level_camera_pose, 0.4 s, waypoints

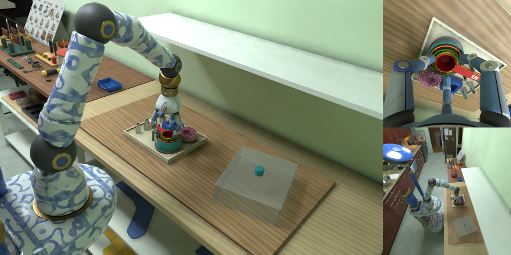R -47 627 993, -1 100 0, -73 -1 69, 55, tips 0 -36 147, 30 17 147, -31 17 147. Base. Camera 1585, 3 52 85, 100 -6 0
R488657498499600500427499569055t500500500i500500500m500500500 B500500500

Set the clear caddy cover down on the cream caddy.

R489655498499600500427499569056i501501500m499501500
